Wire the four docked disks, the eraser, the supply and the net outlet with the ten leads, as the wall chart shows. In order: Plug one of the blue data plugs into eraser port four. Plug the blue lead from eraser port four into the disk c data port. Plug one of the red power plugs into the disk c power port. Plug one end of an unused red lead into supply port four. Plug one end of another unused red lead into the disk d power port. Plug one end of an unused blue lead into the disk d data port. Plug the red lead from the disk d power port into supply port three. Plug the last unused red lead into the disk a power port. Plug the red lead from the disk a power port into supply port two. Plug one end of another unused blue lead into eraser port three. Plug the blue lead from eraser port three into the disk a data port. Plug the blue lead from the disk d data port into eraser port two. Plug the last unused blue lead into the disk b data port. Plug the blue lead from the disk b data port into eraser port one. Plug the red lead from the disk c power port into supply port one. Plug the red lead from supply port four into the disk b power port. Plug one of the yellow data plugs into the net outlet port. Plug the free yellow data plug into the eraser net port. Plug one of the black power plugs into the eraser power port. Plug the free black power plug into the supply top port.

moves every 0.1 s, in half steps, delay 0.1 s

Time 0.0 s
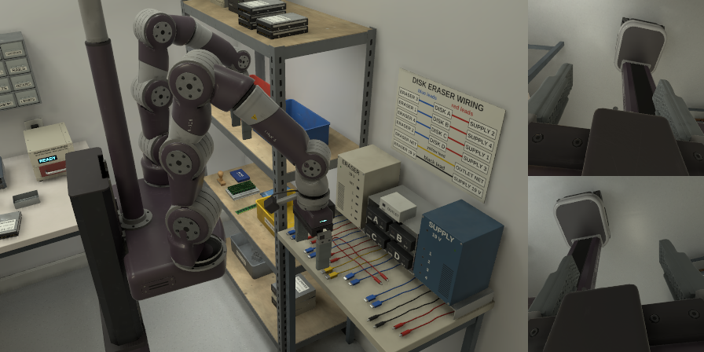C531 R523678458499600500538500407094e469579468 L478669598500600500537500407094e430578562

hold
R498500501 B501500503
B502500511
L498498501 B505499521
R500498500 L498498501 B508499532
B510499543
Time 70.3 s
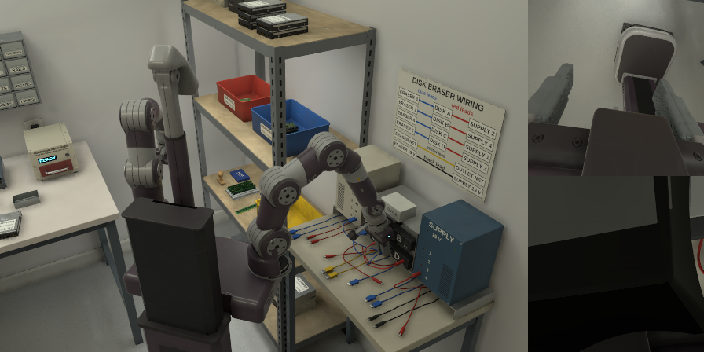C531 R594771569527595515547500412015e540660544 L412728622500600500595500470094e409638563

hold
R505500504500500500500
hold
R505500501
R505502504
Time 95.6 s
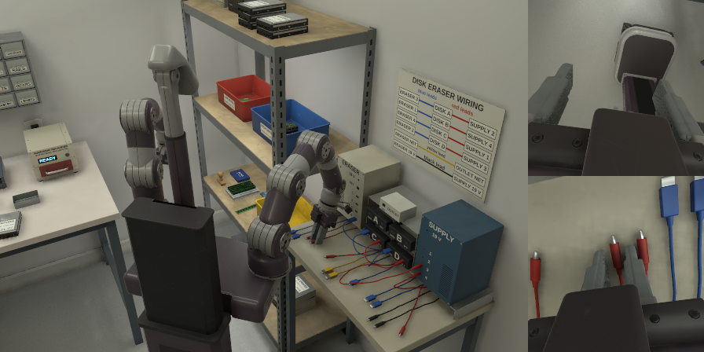C531 R539786603472595485453500588021e533674578 L412728623500600499595500470094e409638563

R499498498500500500478
hold
hold
hold
R499494498
R499468498499502498500
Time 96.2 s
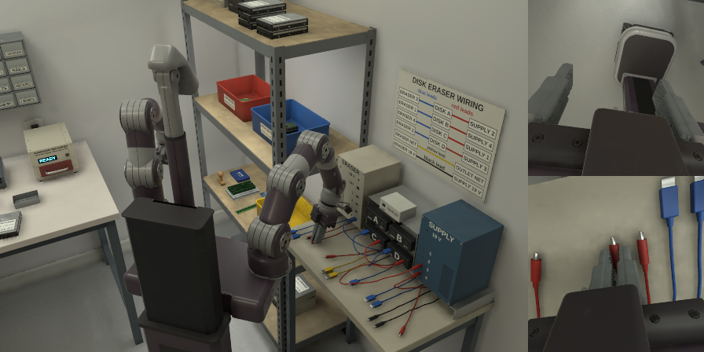C531 R539786603472595485453500588009e533674578 L412728623500600499595500470094e409638563

R496440498498508497500
R482432492494536490500
R466438483488568484500
R482440473487584478500
R511436468488588477500
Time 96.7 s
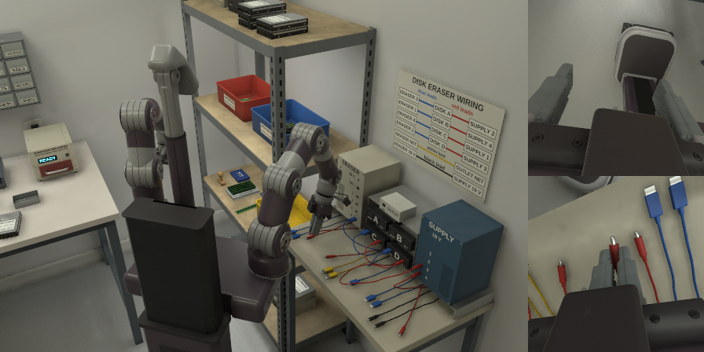C531 R536774602476596488477506597009e527663572 L412728622500600499595500470094e409638563

R538444466493590476500
R553458468495590475500
R561470469497590479500
R563474469499590479500
R565476468502592480500
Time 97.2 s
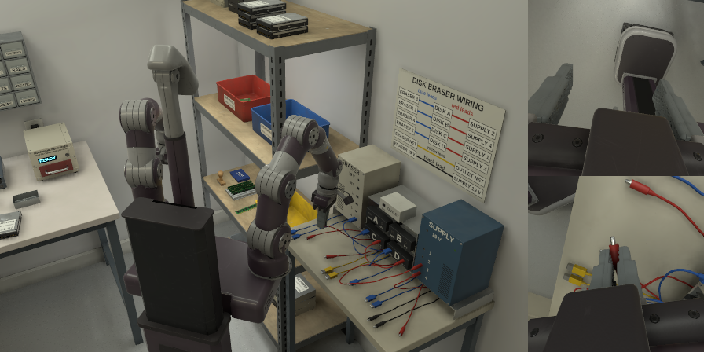C531 R545761594491599496555509583009e523653559 L412728622500600499595500470094e409638563

R565480468505590481500
R566482466510592482500
R567480465511592484500
R567480465515590486500
R568480462518590487500
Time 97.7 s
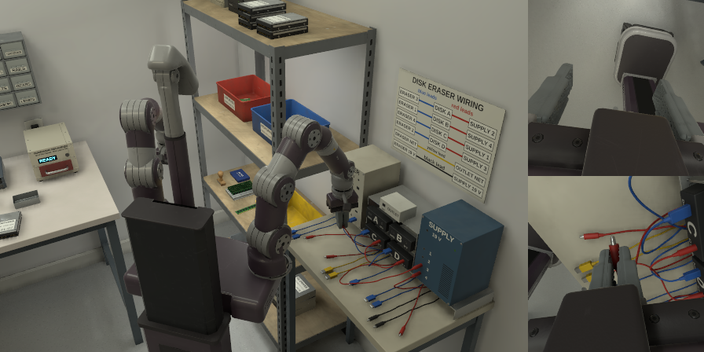C531 R562756586506600504599494516009e523649550 L412728622500600499595500470094e409638563

R569480459521592488500
R568478457523590491500
R565480457525588492500
R562480459526584494500
R550484463525572495500
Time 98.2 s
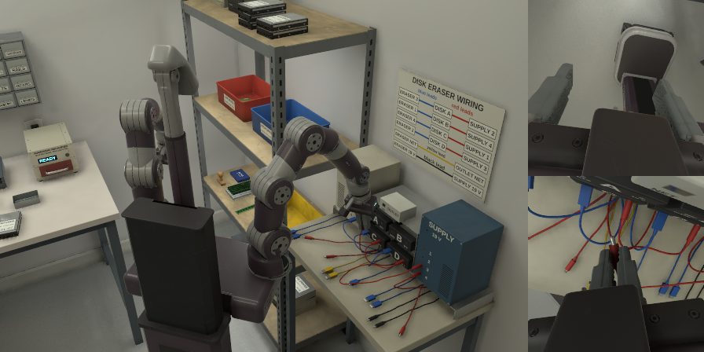C531 R577752577519598511583490445009e524648542 L412728622500600499595500470094e409638563

R538488470519554496500
R520494483511530498500
hold
hold
R499498498499500498500
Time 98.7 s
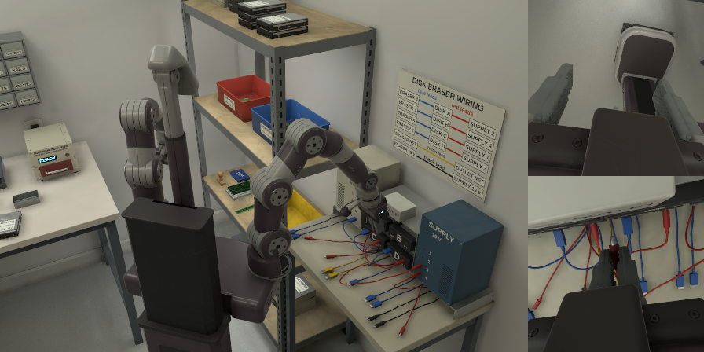C531 R587749571528595516547500412009e525647539 L412728622500600500595500470094e409638563

hold
hold
R494504513
R490512527
R488516535
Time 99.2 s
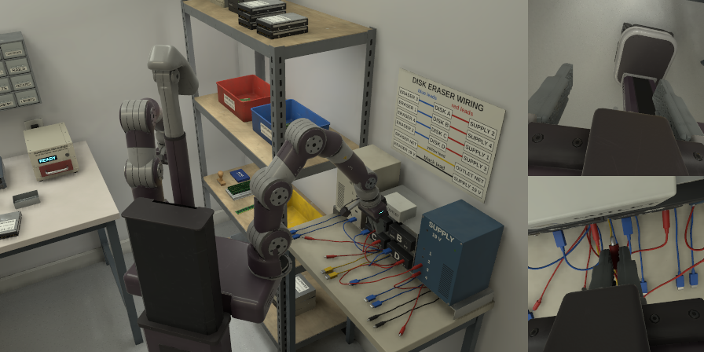C531 R587749571529595515547500412009e525647540 L412728622500600500595500470094e409638563

R489516537502500499500
R495512531
R501506521
R504502511
R507500508
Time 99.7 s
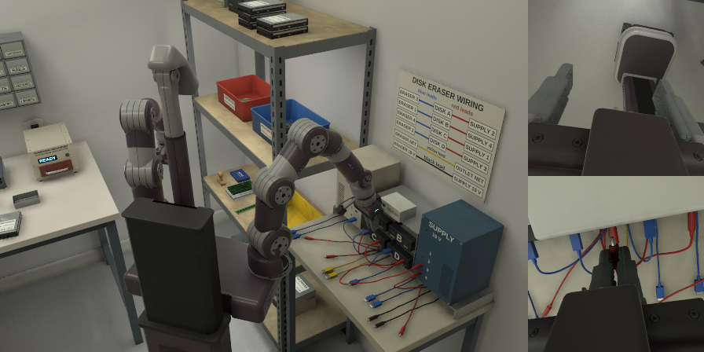C531 R585753579529594515547500412009e527649544 L412728622500600500595500470094e409638563

R508498505
R512496505
R516496507502500499500
R517496509502500496500
R521496511503500493500
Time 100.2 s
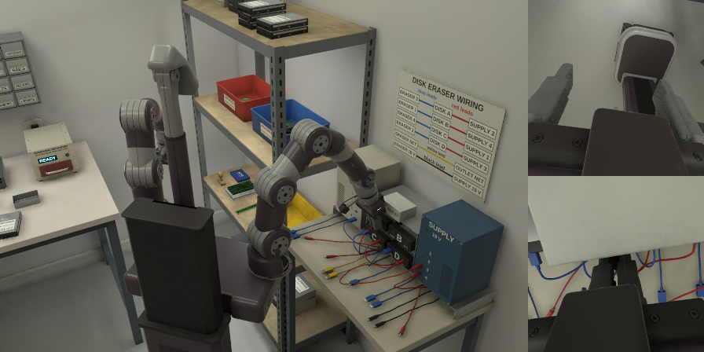C531 R588753581529595515547500412009e529651546 L412728622500600500595500470094e409638563

R524496514505500492500
R521496511
hold
hold
R507496503501500497500
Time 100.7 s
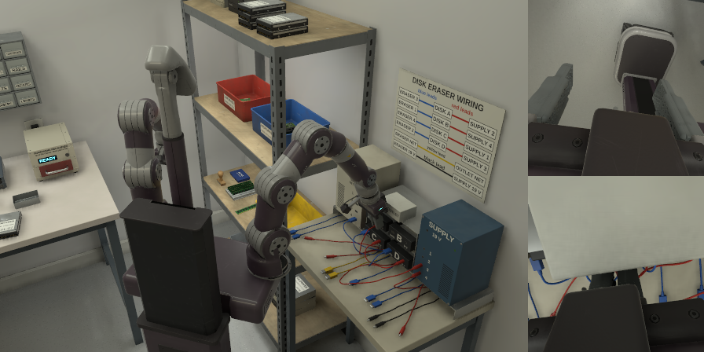C531 R589753582530594516547500412009e530651546 L411728622500600500595500470094e409638563

R496494498500500500500
hold
R495494499500500500500
R496494498
hold
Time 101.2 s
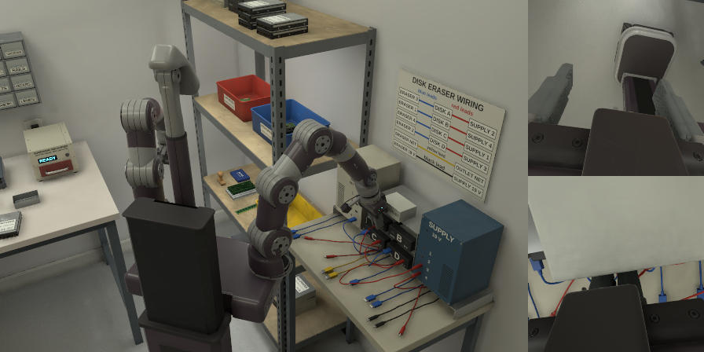C531 R589753582529594516547500412009e529651546 L412728623500600499595500470094e409638563

R497496499
hold
hold
hold
R497498499
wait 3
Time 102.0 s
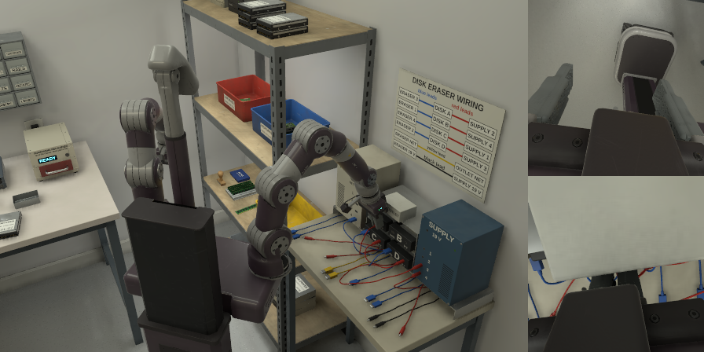C531 R589753582530594516547500412009e530651546 L412728622500600500595500470094e409638563

R497498499500500500513
hold
hold
R489480497498496501500
R474454492497488502500
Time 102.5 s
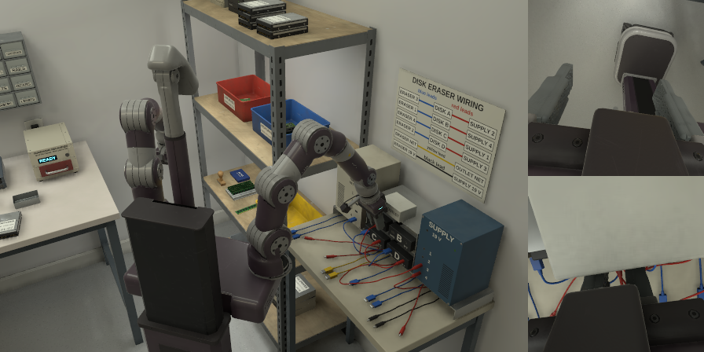C531 R589753582529594515547500412022e529651546 L412728622500600500595500470094e409638563

R455442499490466503500
R438452513484438505500
R427476529479418508500
R419504539479410512500
R415526546485410514500
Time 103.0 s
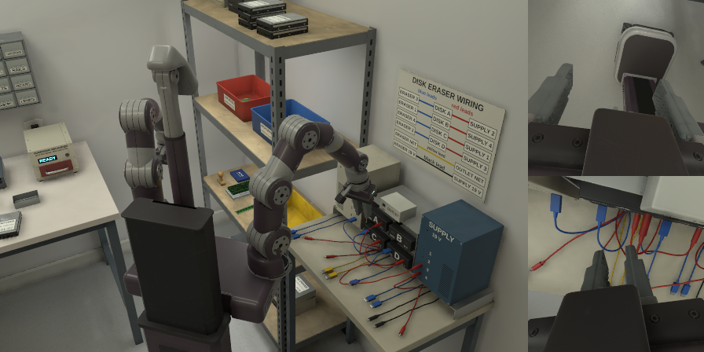C531 R575743585518597515582493443022e521646543 L412728622500600500595500470094e409638563

R410540549489408516500
R409544547494408517500
R409546547499408517500
R412548548504408519500
R415550548508410518500
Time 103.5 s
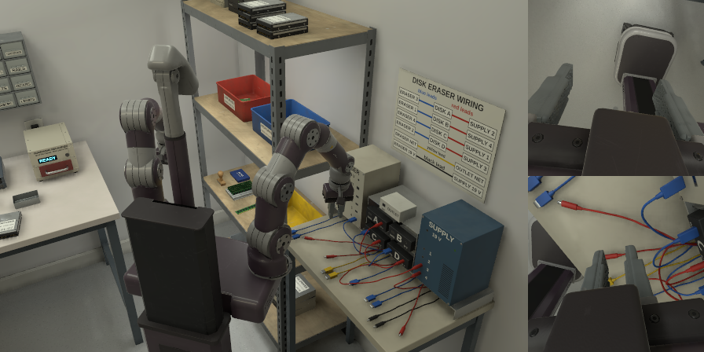C531 R553754597494599512598504521022e522649551 L412728622500600500595500470094e409638563

R418554546513408518500
R424556545518410515500
R440566533522412513500
R461580516523414507500
R481580504521436504500
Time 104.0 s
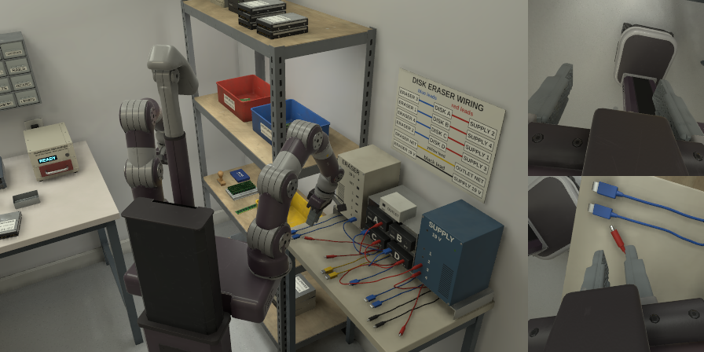C531 R535769608471595510552507585022e526659565 L412728623500600500595500470094e409638563

R495570499513464502500
R500544496
R500520496
R498504497502500499500
R499498498
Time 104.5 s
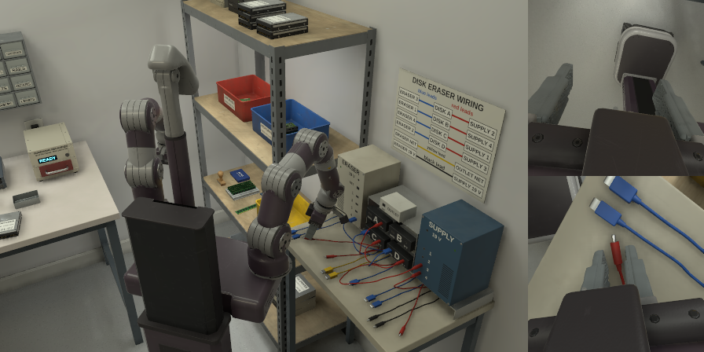C531 R533782608467594510530501595022e530669571 L412728623500600500595500470094e409638563

hold
R500502500
R499506498
R499510498
R501510497
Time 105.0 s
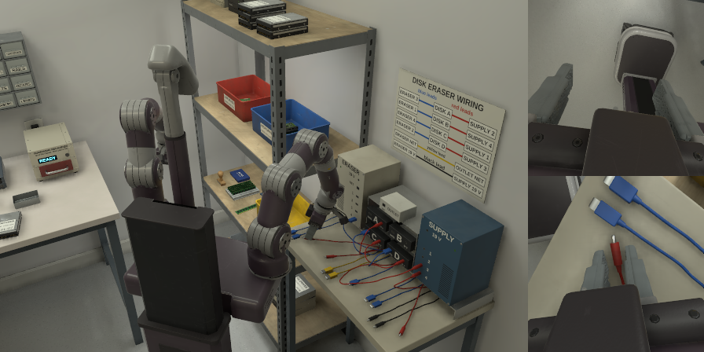C531 R533783608468594510530500595022e531670572 L412728623500600499595500470094e409638563

R501510497503500501500
R500508500
R497508499
R496508500
R493508500
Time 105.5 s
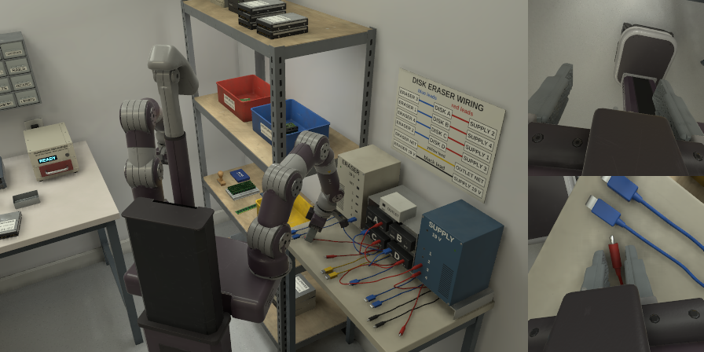C531 R533786608467594511530499595022e532672572 L412728623500600499595500470094e409638563

R499498498
hold
hold
hold
hold
hold
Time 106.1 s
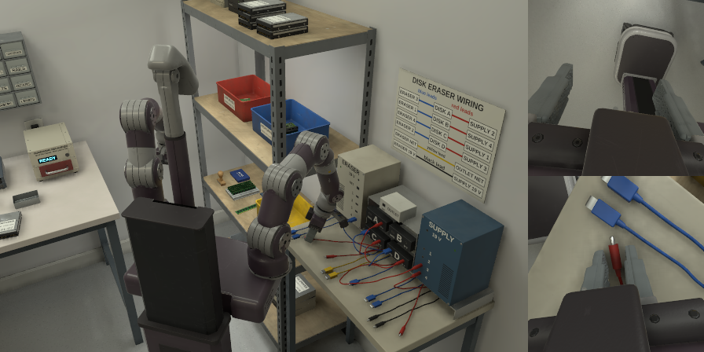C531 R533786608467594511530499595022e532672573 L412728623500600499595500470094e409638563

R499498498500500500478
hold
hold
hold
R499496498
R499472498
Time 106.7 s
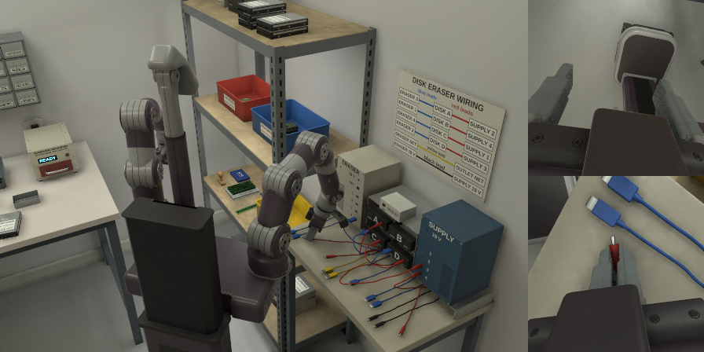C531 R533786608467594511530499595009e532672573 L412728623500600499595500470094e409638563

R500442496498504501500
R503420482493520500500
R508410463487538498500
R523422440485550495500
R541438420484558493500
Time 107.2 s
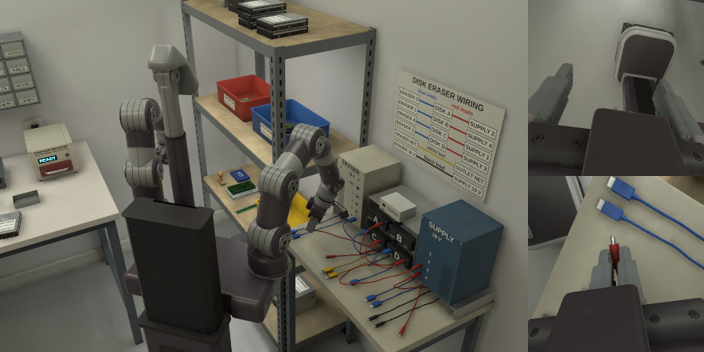C531 R534772605470595512543503590010e527661565 L412728623500600499595500470094e409638563

R552452411484560493500
R557458408486560492500
R556458406488560491500
R555456405489560490500
R555456405490560492500
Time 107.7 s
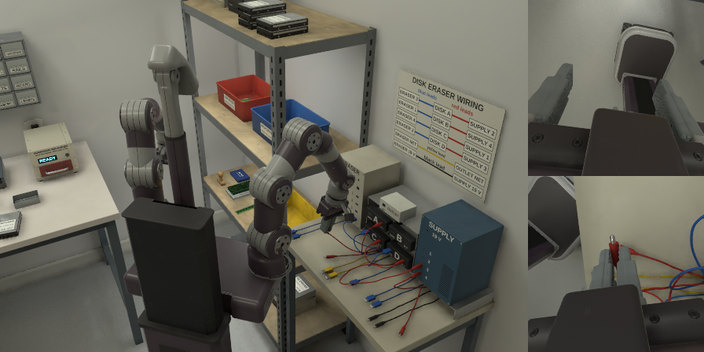C531 R547758583483597514582507556009e522649546 L412728622500600499595500470094e409638563

R556456406490560492500
R564462411493562492500
R572468413495564491500
R582480419499566491500
R590490424501566490500
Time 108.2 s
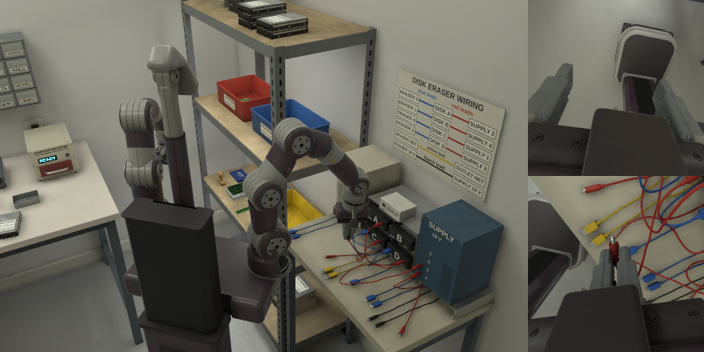C531 R563748560497599515600502505009e517644533 L412728622500600499595500470094e409638563

R594496428503566489500
R596500431506564490500
R598504435507564489500
R598506435510564489500
R598506435513564490500
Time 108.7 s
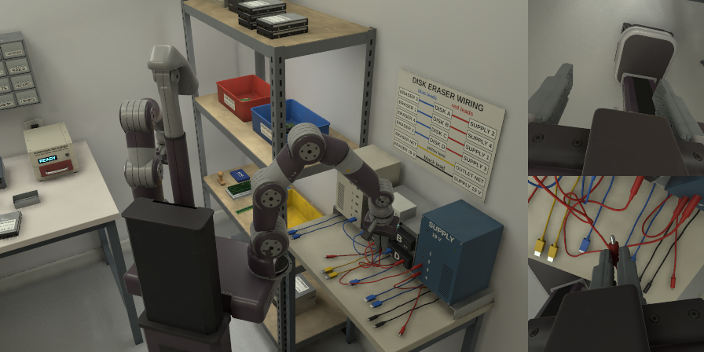C531 R587747543513598516586497449009e526646529 L412728622500600500595500470094e409638563

R596506434513562490500
R580506443513554490500
R562504456511542491500
R538500473507526496500
R516498488502512496500
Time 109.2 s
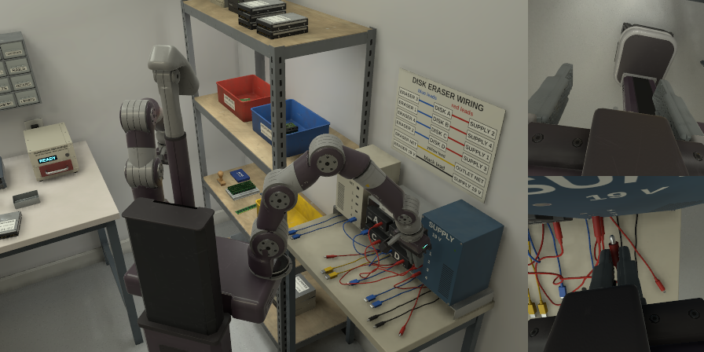C531 R609749528528594517552500414009e538652523 L412728622500600500595500470094e409638563

hold
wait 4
R498498501
hold
hold
hold
